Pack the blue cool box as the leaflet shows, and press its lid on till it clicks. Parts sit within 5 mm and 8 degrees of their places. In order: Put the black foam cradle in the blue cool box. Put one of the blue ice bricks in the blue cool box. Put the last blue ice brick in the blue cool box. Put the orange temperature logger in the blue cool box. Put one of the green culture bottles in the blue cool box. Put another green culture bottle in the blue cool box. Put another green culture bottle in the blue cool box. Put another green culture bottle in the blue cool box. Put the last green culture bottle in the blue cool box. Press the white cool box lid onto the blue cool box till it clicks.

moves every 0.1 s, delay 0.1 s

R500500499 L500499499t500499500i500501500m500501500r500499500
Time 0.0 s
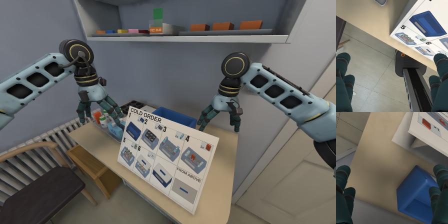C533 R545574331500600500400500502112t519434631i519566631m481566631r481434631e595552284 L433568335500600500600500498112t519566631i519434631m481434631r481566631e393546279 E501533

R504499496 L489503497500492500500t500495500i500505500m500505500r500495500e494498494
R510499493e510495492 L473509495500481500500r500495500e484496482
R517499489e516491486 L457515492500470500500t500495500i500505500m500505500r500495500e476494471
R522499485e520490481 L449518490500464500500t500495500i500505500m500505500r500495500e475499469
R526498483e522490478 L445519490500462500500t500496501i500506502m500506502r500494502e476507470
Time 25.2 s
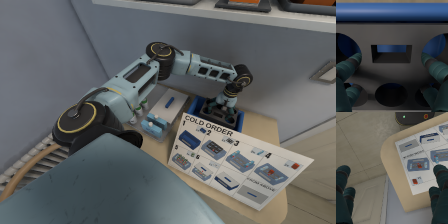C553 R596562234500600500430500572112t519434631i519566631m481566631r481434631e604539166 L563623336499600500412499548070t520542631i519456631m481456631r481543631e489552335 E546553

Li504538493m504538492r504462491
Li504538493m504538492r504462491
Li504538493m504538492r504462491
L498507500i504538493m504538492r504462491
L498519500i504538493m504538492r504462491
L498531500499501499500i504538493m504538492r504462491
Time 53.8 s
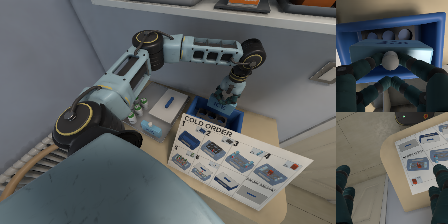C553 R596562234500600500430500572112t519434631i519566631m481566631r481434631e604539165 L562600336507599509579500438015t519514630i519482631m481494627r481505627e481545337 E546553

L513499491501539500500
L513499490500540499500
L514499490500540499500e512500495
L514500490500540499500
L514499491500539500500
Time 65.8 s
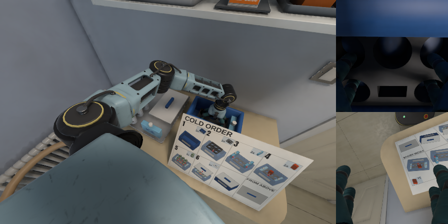C553 R596562234500600500430500572112t519434631i519566631m481566631r481434631e604539165 L561645337500600500588500453097t519557631i519443631m481443631r481557631e488566334 E546553

L499488500t500494500i500505500m500505500r500495500
L498476500t500488500i500511500m500511500r500489500
L496459500t500488500i500511500m500511500r500489500
L492447499t500488500i500511500m500511500r500489500
L483440499499501501500t500488500i500511500m500511500r500489500
L472441498498501502500t500488500i500511500m500511500r500489500e473472512
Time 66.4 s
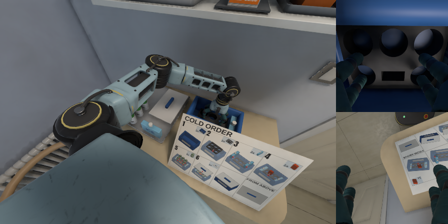C553 R596562234500600500430500572112t519434631i519566631m481566631r481434631e604539165 L560633337500600500588500453073t519543631i519454631m481454631r481546631e485561336 E546553

L458450497496501503500t500488500i500511500m500511500r500489500e462476512
Re500498502 L446462497495500503500t500489500i500511500m500512500r500488500e453482511
L437477497495500503500t500495500i500512500m500512500r500489500
L432490496495500503500t500496500i500505500m500505500r500495500
L430498496495501504500i500506500m500505500r500495500
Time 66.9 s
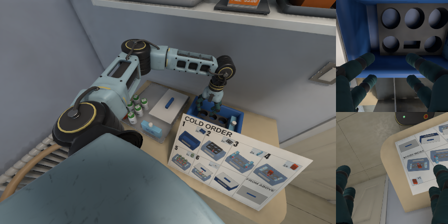C553 R596563234500600500430500572112t519434631i519566631m481566631r481434631e604539165 L543614336499600496588499452040t519526631i519470632m481471632r481529632e467551341 E546553

L429502496495501504500t500494499i500508498m500508498r500492498
L429504495495500504500t500499499i500502499m500502499r500498499
L430505494495500504500t500501500i500501500
L430505492495500504500
L430505490495501503500
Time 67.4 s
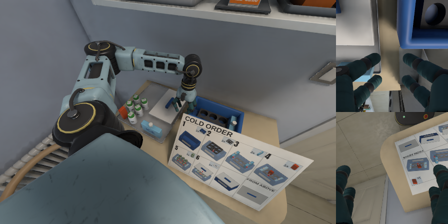C553 R596562234500600500430500572112t519434631i519566631m481566631r481434631e604539165 L513614334495599490587499451031t519523630i519476631m481476631r481524631e439553339 E546553

L431504487495501503500
L432504483495501503500
L437505477496500504500
L444508472496500504500
Re500499501 L458516475e469504467
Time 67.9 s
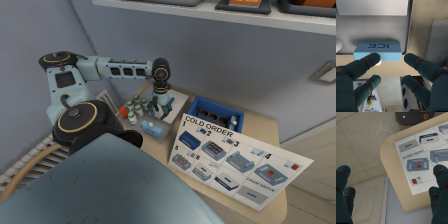C553 R596562234500600500430500572112t519434631i519566631m481566631r481434631e604539165 L483616328492598484587499451032t519524631i519476631m481475631r481525631e413555324 E546553

L472524481497500502500
L485520489
L493511495
hold
hold
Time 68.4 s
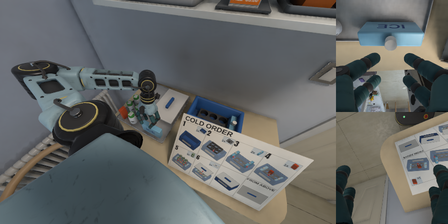C553 R596562234500600500430500572112t519434631i519566631m481566631r481434631e604539165 L472623321490597480587499451032t519524631i519476631m481475631r481525631e404556314 E546553

hold
hold
hold
L500500499
L501500499
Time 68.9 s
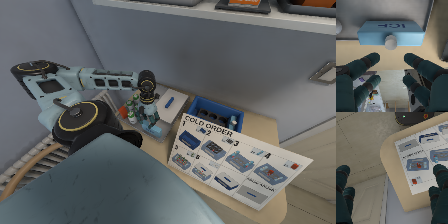C553 R596562234500600500430500572112t519434631i519566631m481566631r481434631e604539165 L471623321489597480587500451032t519524631i519476631m481475631r481525631e404556314 E546553

hold
hold
hold
L499510499
L498519500500501501500
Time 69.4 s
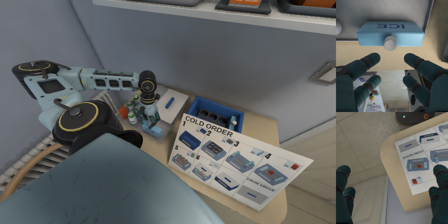C553 R596562234500600500430500572112t519434631i519566631m481566631r481434631e604539165 L472623321489597480587500451032t519524631i519476631m481475631r481525631e404556314 E546553

L498523500
L498521501
L499517500
L499514499
hold
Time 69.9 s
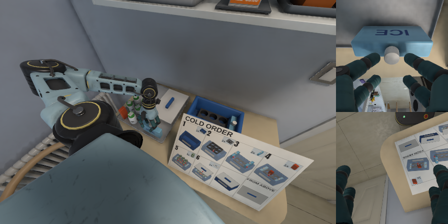C553 R596562234500600500430500572112t519434631i519566631m481566631r481434631e604539165 L471633321488597480587500450032t519524631i519476631m481475631r481525631e406556317 E546553

hold
hold
hold
Lt500489500i500511500m500511501r500489501
hold
Lt500495500i500506500m500510500r500490500
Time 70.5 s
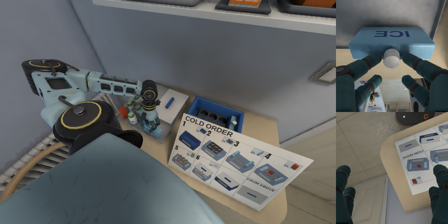C553 R596562234500600500430500572112t519434631i519566631m481566631r481434631e604539165 L471634321488597480587500450022t519519631i519480632m481480631r481520631e407556317 E546553

Li500501500
Lt500493497i500512495m500508496r500492496
Lt500486495i500521491m500516492r500484492
Lt500482492i500528486m500522488r500478488
Lm500516491r500484491
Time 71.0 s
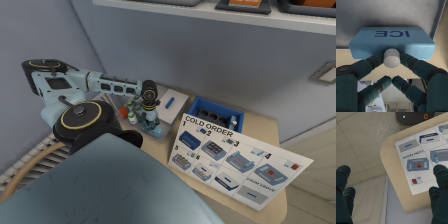C553 R596562234500600500430500572112t519434631i519566631m481566631r481434631e604539165 L471634321488597480587500450016t519516631i519483631m481494627r481506627e407556317 E546553

L500495499t500482493
L500487499t500483493
L501473500r500486493
L504459501
L508447502501494500500
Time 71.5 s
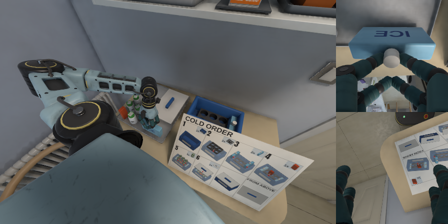C553 R596562234500600500430500572112t519434631i519566631m481566631r481434631e604539165 L471628321488597480587500450015t519515631i519484631m481495627r481505627e406555316 E546553

L515441504501485500500e501502502
L524443508501475499500
L534448511501469499500
L544458515501465500500
L553470517502464500500
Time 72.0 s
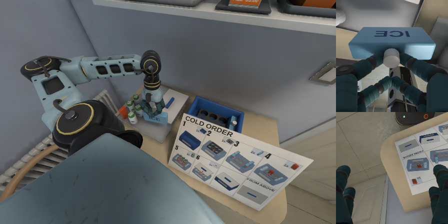C553 R596562234500600500430500572112t519434631i519566631m481566631r481434631e605539165 L481605325496598480598500478015t519515631i519484631m481495627r481505627e408555319 E546553

L559482519502464500500
L562490519502464499500
L562495520502463499500
L562498520503463500500e550490524
L562499520503463500500
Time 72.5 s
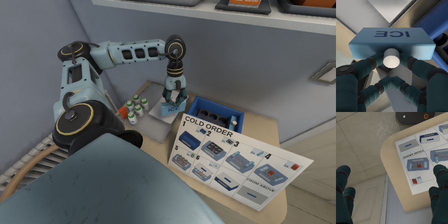C553 R596562234500600500430500572112t519434631i519566631m481566631r481434631e604539165 L507599333505598482595501533015t519515631i519484631m481495627r481505627e426551333 E546553

L562499520503464500500
L562499520503464500500
L560500519503465500500
L553500517503469500500
L543499514503474500500
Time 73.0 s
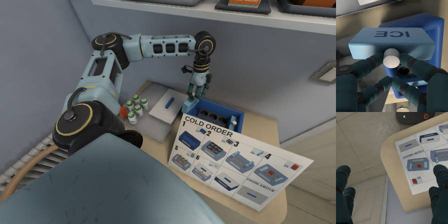C553 R596562234500600500430500572112t519434631i519566631m481566631r481434631e604539164 L534599343510599489564502577015t519515631i519484631m481495627r481505627e450548341 E546553

L529499509502482500500
hold
L504499501
hold
hold
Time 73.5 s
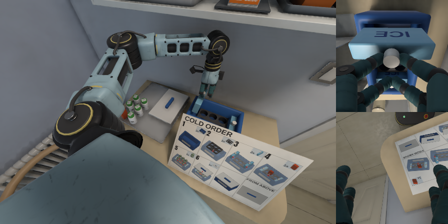C553 R596562234500600500430500572112t519434631i519566631m481566631r481434631e604539164 L544599346512599493548501588015t519515631i519484631m481495627r481505627e461547341 E546553

L499499500
L499501500500500499500
L499504501499500498500
L498506500
L498508500499500499500
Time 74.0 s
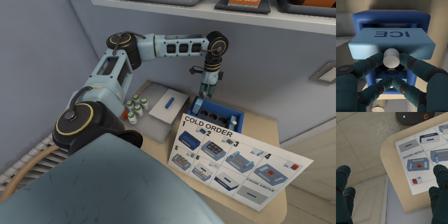C553 R596562234500600500430500572112t519434631i519566631m481566631r481434631e604539164 L544600346513599493548500588015t519515631i519484631m481495627r481505627e460547341 E546553

L498511499
L499515499
L499515499
hold
hold
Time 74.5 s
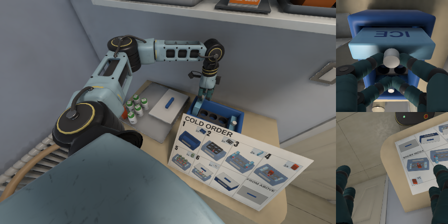C553 R596562234500600500430500572112t519434631i519566631m481566631r481434631e604539164 L544606346514599492548501588015t519515631i519484631m481495627r481505627e460550341 E546553

hold
hold
hold
L498509500e502500500
L497519500
L496526500
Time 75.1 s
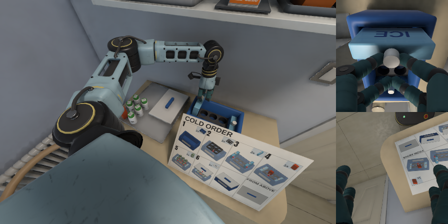C553 R596562234500600500430500572112t519434631i519566631m481566631r481434631e604539164 L544607346514599492548501588015t519515631i519484631m481495627r481505627e460550341 E546553

L496527501
L497528500
L498528500
L498528499
L498526499
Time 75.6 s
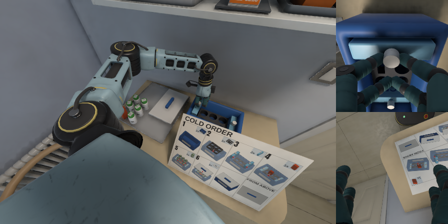C553 R596562234500600500430500572112t519434631i519566631m481566631r481434631e604539164 L543620347514599492548501588015t519515631i519484631m481495627r481505627e460554341 E546553

L498521500
L498515500
L499508499
hold
hold
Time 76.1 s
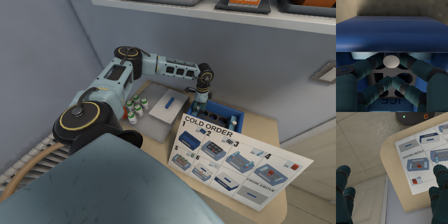C553 R596562234500600500430500572112t519434631i519566631m481566631r481434631e604539164 L543629347514599492548501588015t519515631i519484631m481495627r481505627e461558341 E546553

hold
L499499500t500487495i500521490m500511494r500489494
Lt500496498i500508497m500504498r500496498
Lt500501500i500499500m500499500r500501500
L499499499t500503500i500497500m500497500r500503500
Lt500505500i500495500m500495500r500505500
Lt500508500i500493500m500489502r500512502
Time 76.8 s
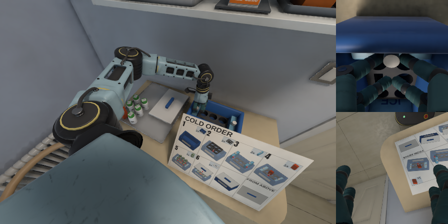C553 R596562234500600500430500572112t519434631i519566631m481566631r481434631e604539165 L543629347514599492548501588021t519518631i519481631m481492627r481508628e461558341 E546553

Lt500505500i500496500m500488503r500513503
Lm500489503r500511503
Lm500493502r500507502
Lm500496501
hold
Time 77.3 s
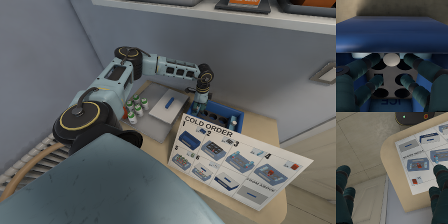C553 R596562234500600500430500572112t519434631i519566631m481566631r481434631e604539165 L543629347514599492548501588031t519524631i519476631m481478631r481522631e461558341 E546553

Lm500498500
Lr500501500
hold
L499498499t500506500i500494499m500494500r500507500
L499489499t500510500i500490499m500489500r500511500
L497479500t500509500i500491500
L491471500m500494500
L482468500500501499500
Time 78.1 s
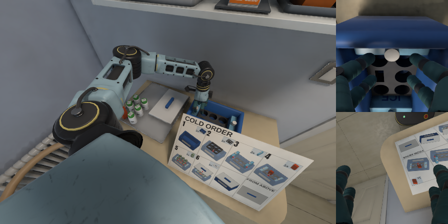C553 R596562234500600500430500572112t519434631i519566631m481566631r481434631e604539164 L542625347514599492548500588049t519533631i519468631m481467631r481532631e460557342 E546553

L464474500499502499500
L449481500499504499500
L438490500499504499500
L433496501499505500500
L432499501499505500500
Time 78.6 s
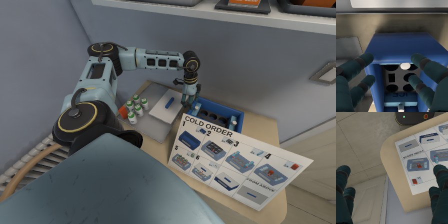C553 R596562234500600500430500572112t519434631i519566631m481566631r481434631e604539164 L524616347516598491551499586051t519534631i519467631m481466631r481534631e443554340 E546553

L432500501499505500500
L432500500499504500500
L432500500499504500500
L432500500499504500500
L432500500498505500500e457503458
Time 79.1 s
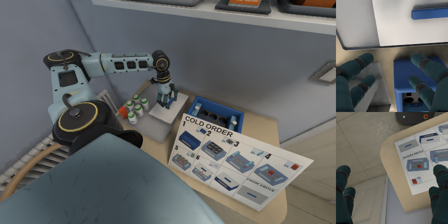C553 R596562234500600500430500572112t519434631i519566631m481566631r481434631e604539165 L495616348517598490556499583051t519534631i519466631m481466631r481534631e417555327 E546553

L432500500498505500500e461505455
L432500500499505500500e466505455
L432500500499505500500e471504455
L432501500499504500500e475503455
L432501500499504500500e480502458
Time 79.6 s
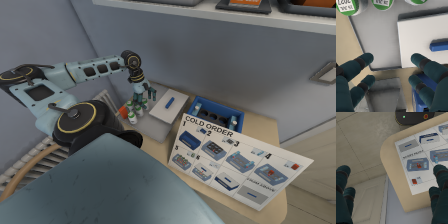C553 R596562234500600500430500572112t519434631i519566631m481566631r481434631e604539165 L466616349517598487562499578051t519534631i519466631m481466631r481534631e400556307 E546553

L432502500499504500500e484500461
L433506500499505500500e488500466
L436510500499505500500e492500473
L447517500e495501481
L461520500e497501488
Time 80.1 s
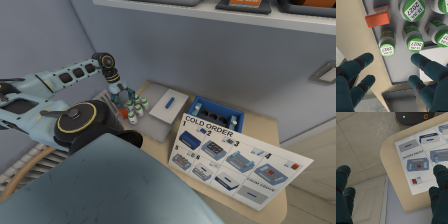C553 R596562234500600500430500572112t519434631i519566631m481566631r481434631e605539165 L437618349518597485567499574051t519534631i519466631m481466631r481534631e393557291 E546553

L478516499500501501500e499502495
L490508499
hold
L499500499
hold
L500502499501499501500
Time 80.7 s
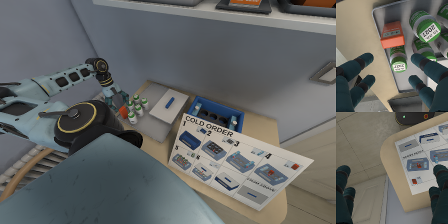C553 R596562234500600500430500572112t519434631i519566631m481566631r481434631e605539165 L430623349517597484568500573051t519534631i519466631m481466631r481534631e392557288 E546553

L501510501504495504500
L503520502507489508500
L503526502508486511500
L503527500509486511500
L502523499507488510500e501500503
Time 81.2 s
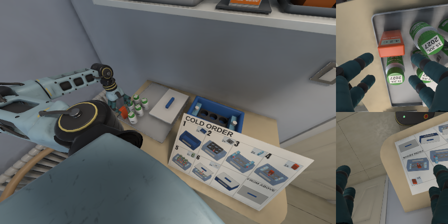C553 R596562234500600500430500572112t519434631i519566631m481566631r481434631e605539165 L430630350509599493558501581051t519534631i519466631m481466631r481534631e392556288 E546553

L501518498506491508500
L500510499504494505500
hold
hold
hold
